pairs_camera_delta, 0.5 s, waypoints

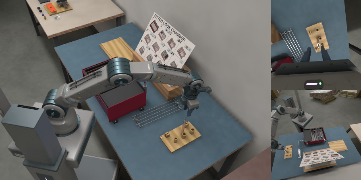R 269 109 1306, 2 68 73, 26 71 -66, 35. Base. Camera 1252, 0 -68 -74

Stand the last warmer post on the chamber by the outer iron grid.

position x=-3 y=+12 z=-2 rotation rx=-0.1 ry=-0.6 rz=+0.6 | base forward=+0 left=+0 turn_left=+0.0
